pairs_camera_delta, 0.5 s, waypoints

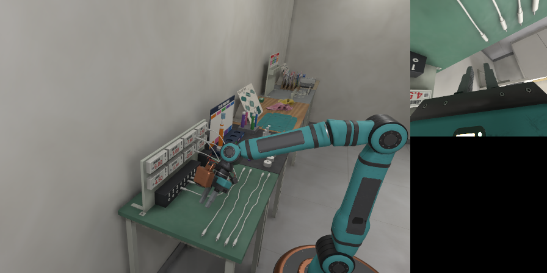R 0 266 1085, -49 87 -7, 68 33 -66, 24. Base. Camera 795, 5 -92 -39

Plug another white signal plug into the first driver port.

position x=+3 y=+55 z=-14 rotation rx=-5.5 ry=-19.7 rz=-3.9 | base forward=+0 left=+0 turn_left=+0.0
